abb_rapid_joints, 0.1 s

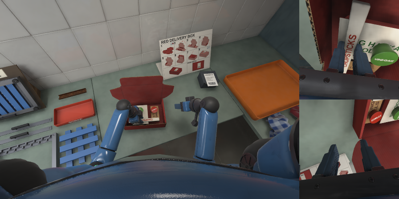R joints 14 -13 126 23 -90 -17, 433 -211 184, 44 30 -85, -20 95 23, 45. L joints -19 -1 94 19 -87 -71, 414 27 54, 0 -34 -94, 100 0 0, 21. Torso joints 780. Base. Head -5 61. Camera 95 -5 888, 49 -4 -87, -8 -100 0
T_ROB_R: MoveAbsJ [13.7,-12.8,126.0,23.2,-90.3,-16.9], vmax, fine, tool0;
T_ROB_R: g_MoveTo 44.9;
T_ROB_L: MoveAbsJ [-18.8,-0.6,94.1,18.7,-87.1,-71.3], vmax, fine, tool0;
T_ROB_L: g_MoveTo 20.7;
Set_torso [780.0];
Set_base [0.0,0.0,0.0];
Set_head [-4.5,60.8];

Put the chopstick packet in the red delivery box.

T_ROB_R: MoveAbsJ [21.1,-8.2,122.0,35.8,-94.5,-35.3], vmax, fine, tool0;
T_ROB_R: g_MoveTo 44.7;
T_ROB_L: MoveAbsJ [-18.8,-0.6,94.6,18.7,-87.6,-71.1], vmax, fine, tool0;
T_ROB_L: g_MoveTo 35.7;
Set_base [-0.1,-0.1,0.0];
